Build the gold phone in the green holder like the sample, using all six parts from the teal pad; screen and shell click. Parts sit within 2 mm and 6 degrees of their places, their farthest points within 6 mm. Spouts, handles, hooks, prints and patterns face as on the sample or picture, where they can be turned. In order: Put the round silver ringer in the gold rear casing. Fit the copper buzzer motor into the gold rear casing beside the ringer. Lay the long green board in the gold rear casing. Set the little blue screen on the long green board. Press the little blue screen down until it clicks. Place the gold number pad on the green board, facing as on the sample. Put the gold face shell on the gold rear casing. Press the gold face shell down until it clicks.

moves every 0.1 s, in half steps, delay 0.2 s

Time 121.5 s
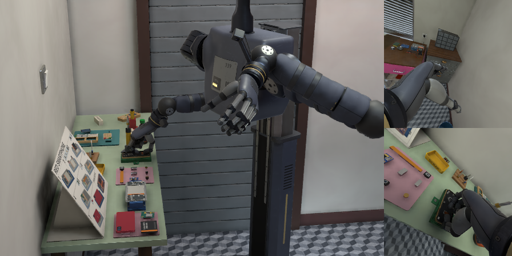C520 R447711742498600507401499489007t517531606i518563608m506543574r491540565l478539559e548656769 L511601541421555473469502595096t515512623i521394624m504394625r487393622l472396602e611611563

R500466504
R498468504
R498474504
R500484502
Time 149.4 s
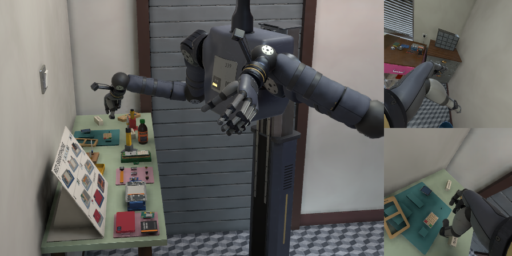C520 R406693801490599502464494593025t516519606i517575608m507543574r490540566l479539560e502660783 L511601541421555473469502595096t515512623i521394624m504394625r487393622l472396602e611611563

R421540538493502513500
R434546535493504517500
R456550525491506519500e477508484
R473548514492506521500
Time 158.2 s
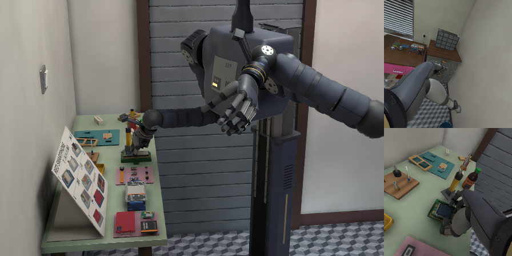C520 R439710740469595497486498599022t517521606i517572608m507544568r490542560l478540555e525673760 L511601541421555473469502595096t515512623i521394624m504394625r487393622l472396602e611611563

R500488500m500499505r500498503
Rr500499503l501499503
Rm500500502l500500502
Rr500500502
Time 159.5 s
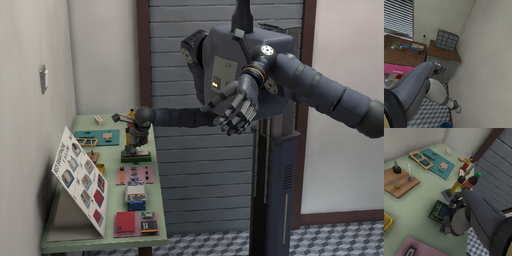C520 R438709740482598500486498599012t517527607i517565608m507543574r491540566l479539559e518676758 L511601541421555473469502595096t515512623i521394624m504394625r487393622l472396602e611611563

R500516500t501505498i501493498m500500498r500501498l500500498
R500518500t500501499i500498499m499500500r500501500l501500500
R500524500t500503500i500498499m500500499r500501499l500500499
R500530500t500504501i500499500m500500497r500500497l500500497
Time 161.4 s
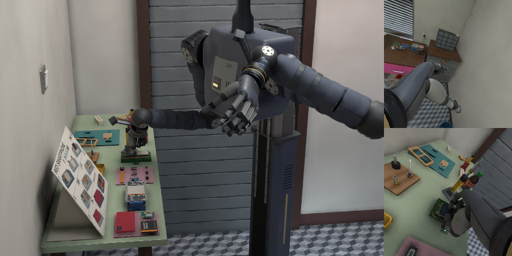C520 R437710740486599500487498599008t518531605i518563607m507544569r490541561l479540556e516678755 L511601541421555473469502595096t515512623i521394624m504394625r487393622l472396602e611612563

R471416482509478511500r500500501e474510480
R450420498511474509500e464510479
R431430519511472507500l500499501e455506487
R421452542510470503500e463504493
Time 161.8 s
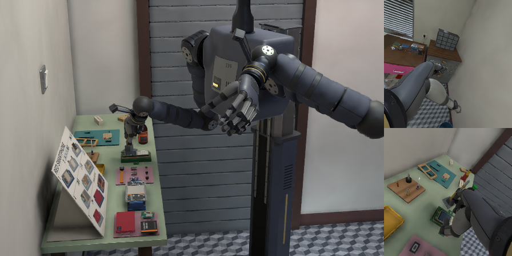C520 R433694737479598503475492596023t517521606i516573607m507544574r490540566l479540558e512679752 L511601541421555473469502595096t515512623i521394624m504394625r487393622l472396602e610611563

R420476562512468499500e476500502
R429494576512468495500
R438504587512466493500
R451512590509466491500
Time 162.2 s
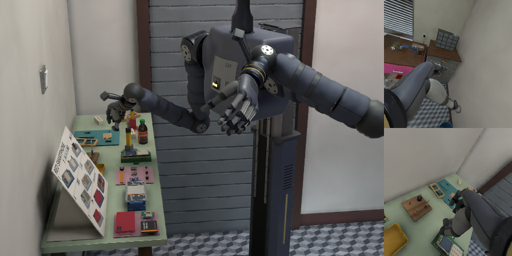C520 R419683743476597505457485589023t517520606i516574607m507544574r490540566l478539559e504680750 L511601541421555473469502595096t515512623i521394624m504394625r487393622l472396602e611611563

R463516589507466489500
R474520586507464487500
R482524582505464488500e520454573
R490532577503464488500
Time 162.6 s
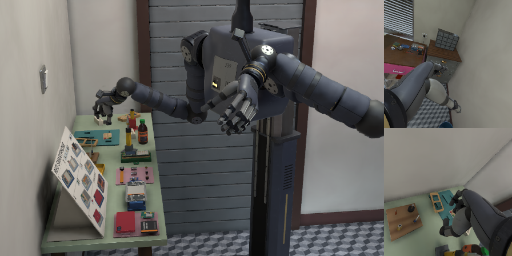C520 R406685764482598507432483571023t517520606i516574607m507544574r490540566l478539559e502674765 L511601542421555473469502595096t515512623i521394624m504394625r487393622l472396602e611611563

R495536573503466488500
R501540566503466488500
R504544558503464490500
R506542548503464492500
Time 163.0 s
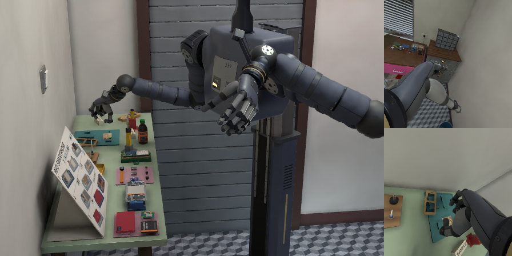C520 R403691781490599507414488550023t517520606i516574607m507544574r490540566l478539559e506665779 L511601542421555473469502595096t515512623i521394624m504394625r487393622l472396602e611611563

R507540540503464492500
R508538531504462494500
R506536526502462494500
R505532520502464494500
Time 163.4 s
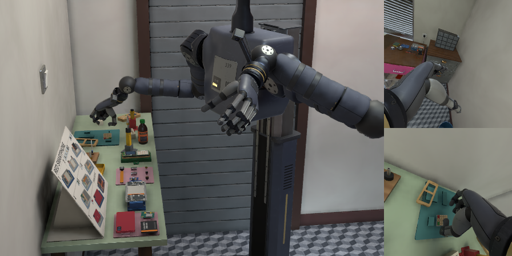C520 R404700791496600507403495524023t517520606i516574607m507544574r490540566l478539559e510656787 L511601541421555473469502595096t515512623i521394624m504394625r487393622l472396602e611611563

R505530514502464496500
R505528510502472498500
R502526506502482498500
R500518502
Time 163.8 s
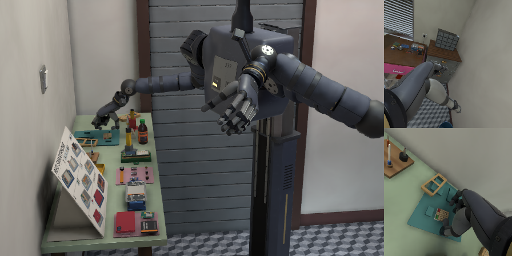C520 R405708796498600508400499495023t517520606i516574607m507544574r490540566l478539559e509647794 L511601541421555473469502595096t515512623i521394624m504394625r487393622l472396602e611611563

R500506500500498500500
hold
hold
R500512502
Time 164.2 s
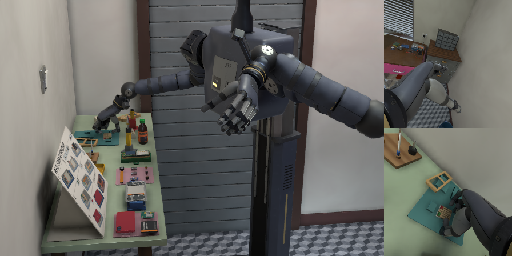C520 R405711797499600509401500487023t517520606i516574607m507544574r490540566l478539559e507646795 L511601541421555473469502595096t515512623i521394624m504394625r487393622l472396602e611611563

R498522504
R498520502
R500512500
R502506500
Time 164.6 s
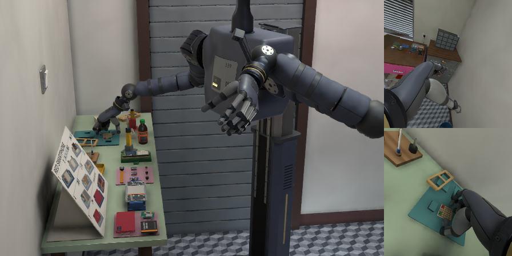C520 R406714797498600509401500487023t517520606i516574607m507544574r490540566l478539559e507646795 L511601541421555473469502595096t515512623i521394624m504394625r487393622l472396602e611611563

hold
R500500500
hold
Rt500503500i500497500
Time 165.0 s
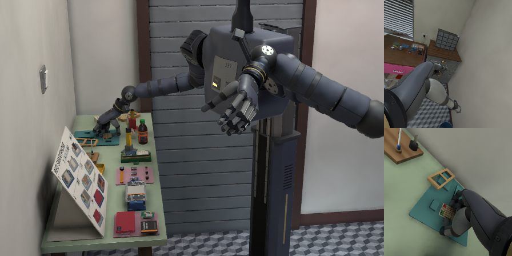C520 R406715797498600509401500487023t517520606i516574607m507544574r490540566l478539559e507647794 L511601541421555473469502595096t515512623i521394624m504394625r487393622l472396602e611611563

Rt500502500i500498500m500500499
Rt500503500i500497500m499500500
Rt500501500m500500499
Rt500502500i500498500m500500498r500501498l501500498
Rt500499500i500499500m500499500r500501500l501500500
Rt500501500i500498500m500500499r500500499l500500499
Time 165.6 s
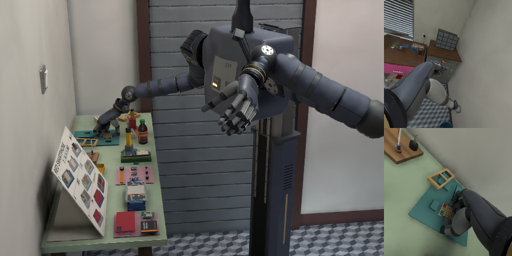C520 R406715797498600509401500487020t517523606i517571607m506544574r490540566l478539559e507647794 L511601541421555473469502595096t515512623i521394624m504394625r487393622l472396602e611611563

R500498500m500500498r500500498l500501498
R500494500t500502500i500498500m500500497r500500497l500500498
R500486500i500498499m500500497l500501498
R500482500r500501498
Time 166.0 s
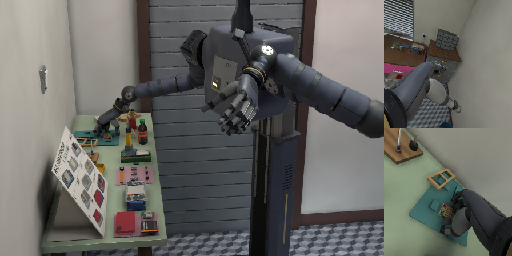C520 R406715797498600509401500487018t517523606i517569608m506544572r490540564l479539558e507647794 L511601541421555473469502595096t515512623i521394624m504394625r487393622l472396602e611611563

R500488500
R500496500i500499500m500500501r499500500
Rr500500501l501499501
Rm500500502r500499502
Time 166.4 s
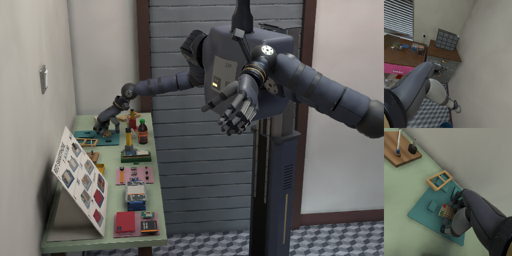C520 R405712797498600509401499487018t517524606i517569607m506544569r490541562l478540556e507646795 L511601541421555473469502595096t515512623i521394624m504394625r487393622l472396602e611611563

R500496500498502500500
R500480494496512498500i500499500l500500501
R499464488496522498500t500499500m500500501r500500501
R497458486496530498500l500500501
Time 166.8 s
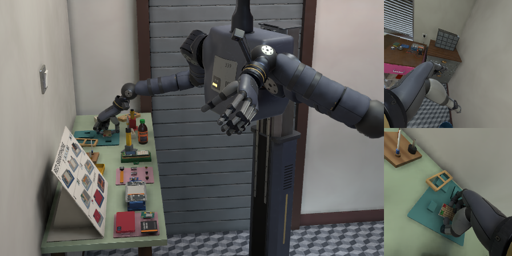C520 R405712797498600508401499488017t517524606i517569608m506544571r490540563l479539557e507646795 L511601541421555473469502595096t515512623i521394624m504394625r487393622l472396602e611611563

R497458484494536498500m500500501r500500501
R496454480492538499500t500501500
R498452472494538500500m500500501
R499452464496538500500
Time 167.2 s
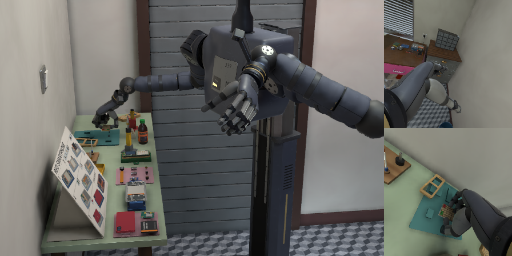C520 R405704794501600504400501509018t517523607i517569608m506544572r490540564l479539558e508649793 L511601541421555473469502595096t515512623i521394624m504394625r487393622l472396602e611611563

R499452456494536500500e485516487
R498456448496536502500e479518486
R499462440498536504500e474524480
R503470432498536506500e474530474
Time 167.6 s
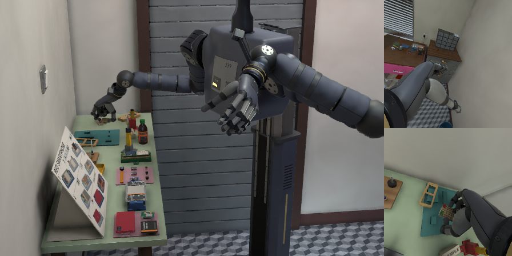C520 R405693786501600499407501537018t517523607i517569608m506544573r490540564l479539558e507653790 L511601541421555473469502595096t515512623i521394624m504394625r487393622l472396602e611611563

R506478425499536510500e474534468
R510486419497536512500e475538462
R514492415497536514500e477540456
R519500410497534516500
